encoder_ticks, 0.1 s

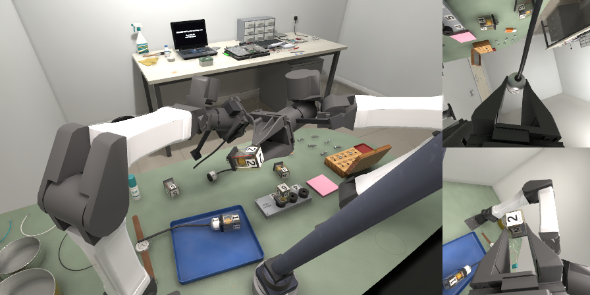R joints 47 -36 133 4 34 99, 110 -6 328, -22 97 -11, 29 17 94, 34. L joints 49 0 107 9 68 -39, 343 -82 221, 27 -87 -40, 90 8 44, 31. Camera -203 212 611, 74 -33 -59, -42 -91 -2
2580,1637,3564,2095,2440,3179,34,2605,2044,3263,2155,2825,1609,31

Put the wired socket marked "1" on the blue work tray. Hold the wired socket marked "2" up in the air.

2578,1637,3564,2090,2439,3181,24,2595,2000,3331,2058,2784,1582,21
